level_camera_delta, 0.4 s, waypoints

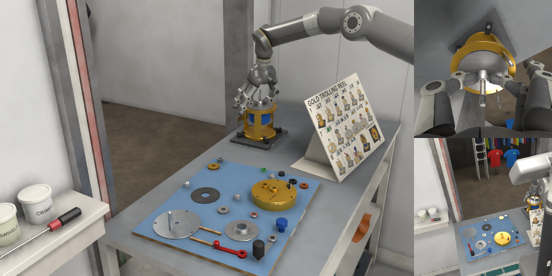R 194 569 1568, -5 99 13, -94 0 -33, 19, tips 0 -22 158, 30 94 176, 0 20 160, -30 94 176. Base. Camera 1522, -2 41 91, 100 4 0

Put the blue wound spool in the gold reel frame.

R500508500500500500486t500511494i500501500m500481490r500501500 B500500500
